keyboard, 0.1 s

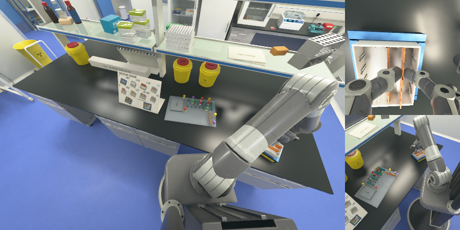R 718 801 314, 8 99 6, 65 -10 75, 0, tips 0 -13 175, 30 95 176, 0 11 178, -30 94 176. Base. Camera 892, 0 83 56, 100 0 0

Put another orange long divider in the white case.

> z4
